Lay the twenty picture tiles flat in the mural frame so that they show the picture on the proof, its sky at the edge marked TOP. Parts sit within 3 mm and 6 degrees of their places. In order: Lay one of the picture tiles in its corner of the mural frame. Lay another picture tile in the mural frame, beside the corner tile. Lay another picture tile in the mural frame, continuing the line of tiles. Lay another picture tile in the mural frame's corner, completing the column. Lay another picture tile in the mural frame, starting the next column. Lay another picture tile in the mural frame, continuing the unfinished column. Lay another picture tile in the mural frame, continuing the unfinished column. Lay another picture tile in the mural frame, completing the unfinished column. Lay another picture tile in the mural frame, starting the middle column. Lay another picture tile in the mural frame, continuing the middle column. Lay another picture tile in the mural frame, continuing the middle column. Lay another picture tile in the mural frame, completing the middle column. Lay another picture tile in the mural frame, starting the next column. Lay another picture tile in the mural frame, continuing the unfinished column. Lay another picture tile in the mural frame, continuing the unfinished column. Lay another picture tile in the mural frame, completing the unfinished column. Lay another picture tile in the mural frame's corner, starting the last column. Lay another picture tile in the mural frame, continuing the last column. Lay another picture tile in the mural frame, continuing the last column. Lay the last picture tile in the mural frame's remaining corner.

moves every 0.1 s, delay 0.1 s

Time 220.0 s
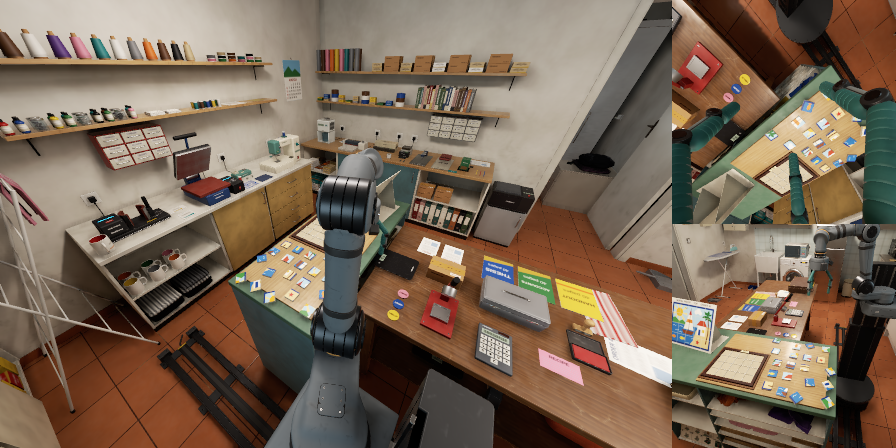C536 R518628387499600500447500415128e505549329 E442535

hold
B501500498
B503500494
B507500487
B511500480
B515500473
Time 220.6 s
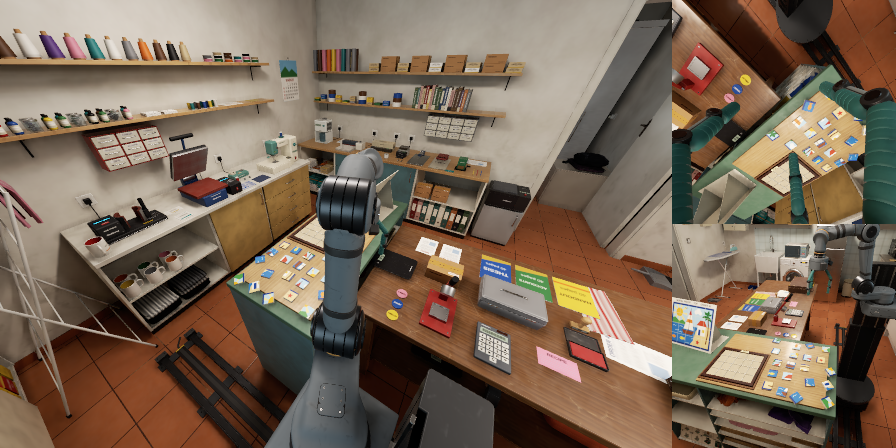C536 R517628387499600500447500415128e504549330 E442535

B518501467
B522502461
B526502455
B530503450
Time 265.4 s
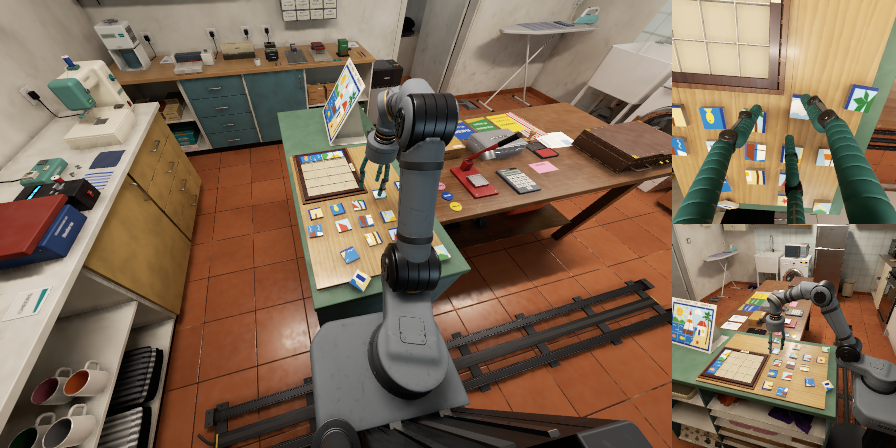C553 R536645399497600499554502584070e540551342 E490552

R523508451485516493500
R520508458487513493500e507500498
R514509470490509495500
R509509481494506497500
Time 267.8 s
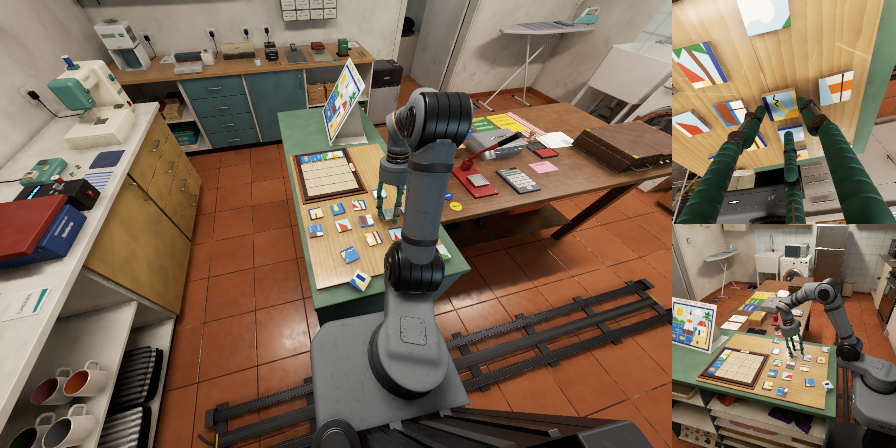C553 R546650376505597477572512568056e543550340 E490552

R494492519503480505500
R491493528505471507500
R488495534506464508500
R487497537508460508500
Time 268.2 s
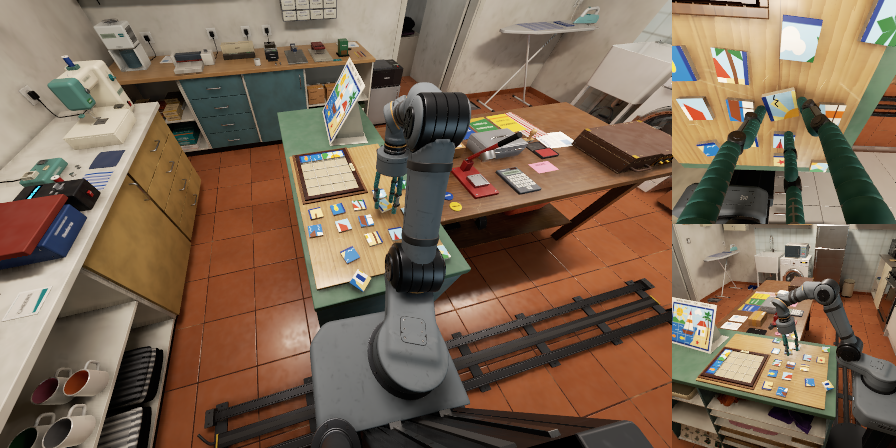C553 R542647387503599485538513592056e542552343 E490552

R486498539509459507500
R486497540509459506500
R484497542509458504500
R483497542510458503500
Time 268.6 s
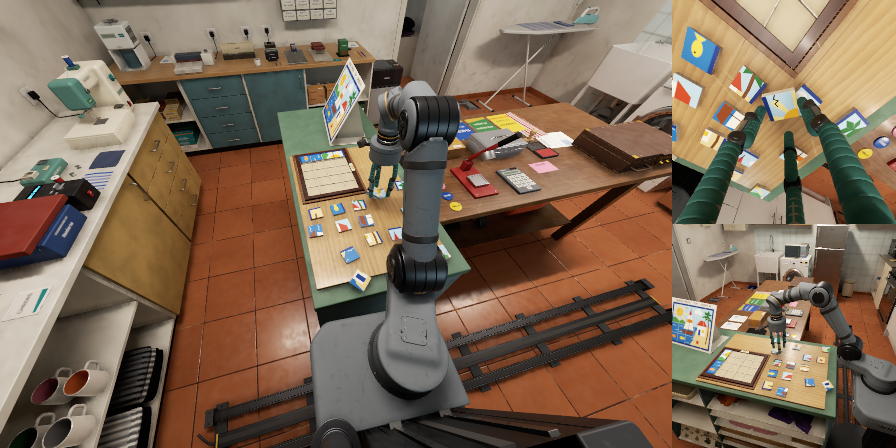C553 R536646404500600498476502597056e541556348 E490552

R482497542511459501500
R482497542511459500500
R480497542511458499500
R479498541511458497500
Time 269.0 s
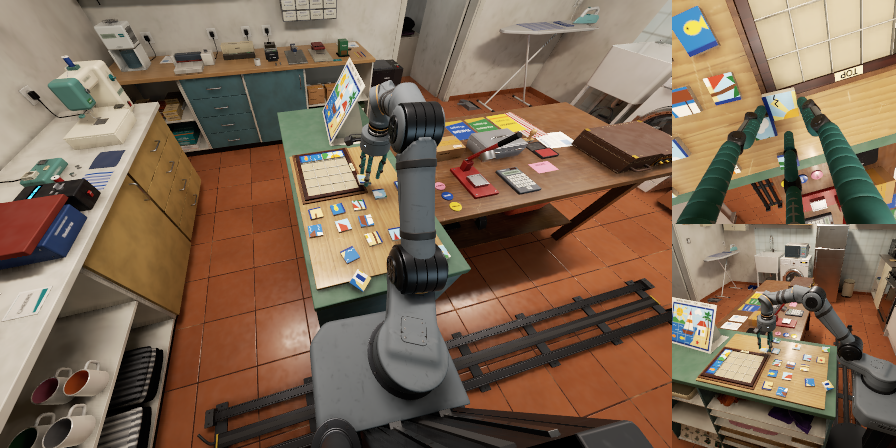C553 R528645421496599511424490564056e538561355 E490552

R478498541512459496500
R477497541512459495500
R476497540512459493500
R476499539513460491500
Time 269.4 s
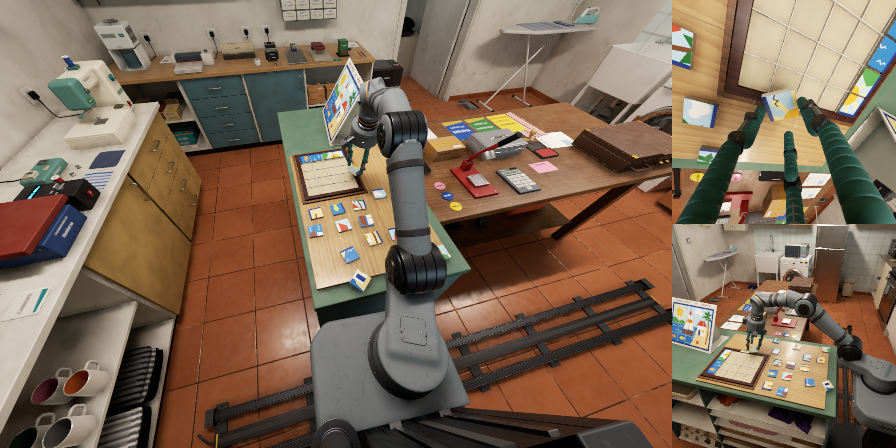C553 R518644438493597524401491506056e534570362 E490552

R475499538513461490500
R475499537513462490500
R477501533512465490500
R481502528511470490500
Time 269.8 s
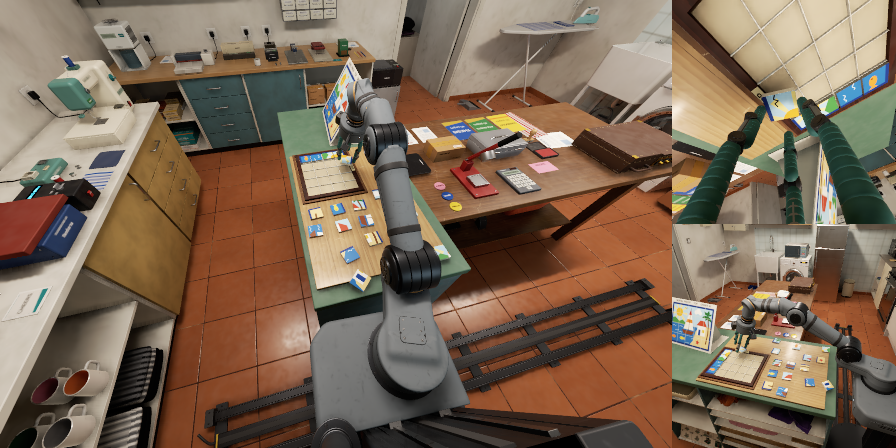C553 R507644453490593536413509451056e528580368 E490552

R487504520508479492500
R492505512505488495500
R496504506503494498500
hold
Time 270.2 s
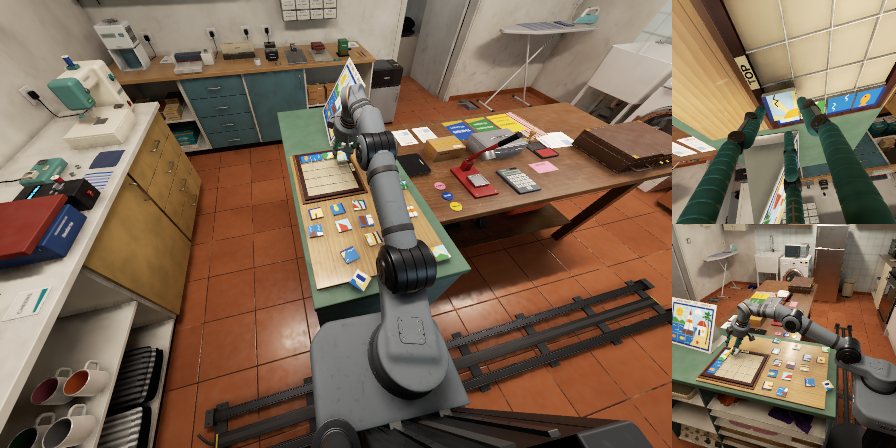C553 R503646459488590542427521435056e525585370 E490552

hold
hold
R500504500499500500500
R501507500498500499500
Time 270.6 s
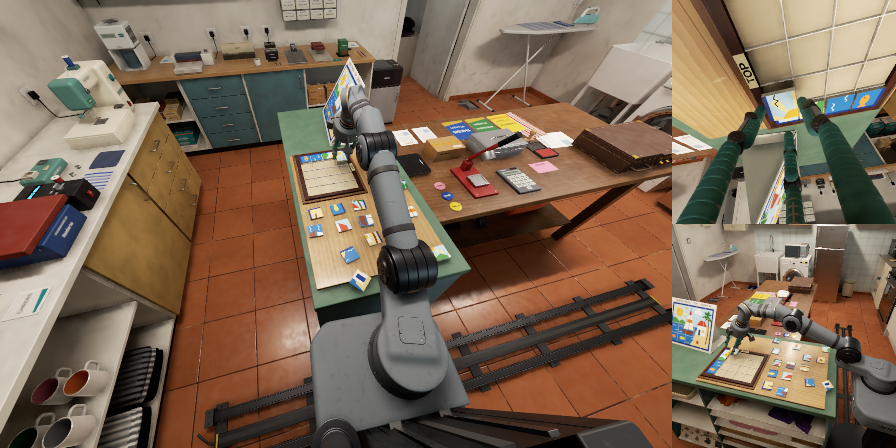C553 R503647459488590542428521434056e525585371 E490552

R500509500498500499500
R499508500
R500506500
R501504500500500500510
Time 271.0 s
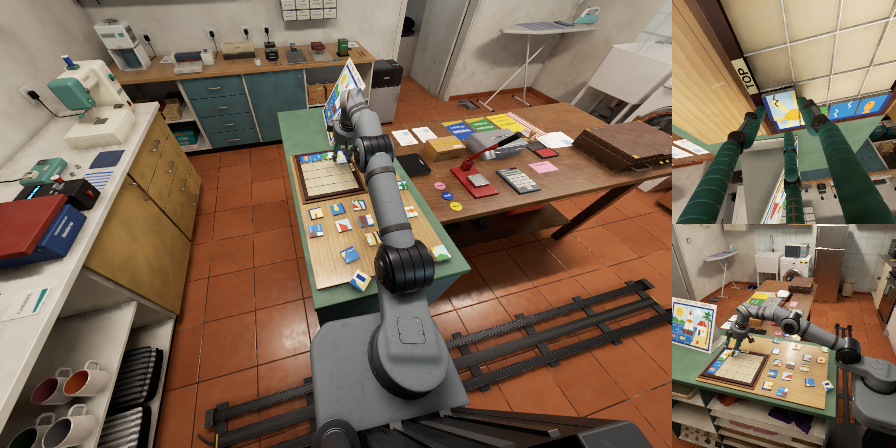C553 R503650459489591540428520434056e524588372 E490552

R500502500500500500508
hold
hold
R501499500500500500505
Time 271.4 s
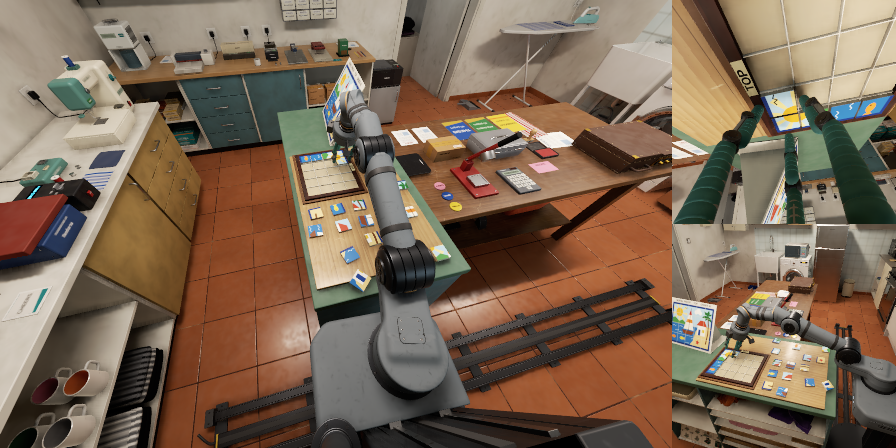C553 R503651459489591540428520434065e524588372 E490552

R500495500
R501490499
R503488493499501501500
R509490485498502502500
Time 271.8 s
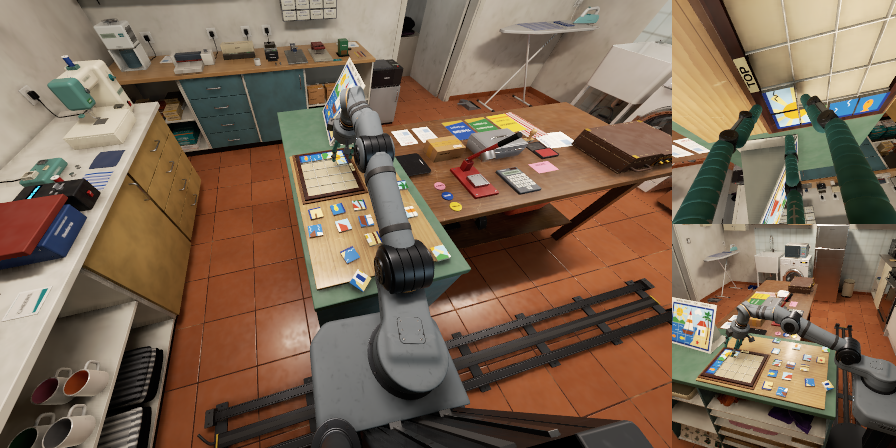C553 R504647458489591540427520434070e525585371 E490552

R518493472496503503500
R526495459494503504500e533461472
R531495450493504504500e536462467
R534496446492505505500
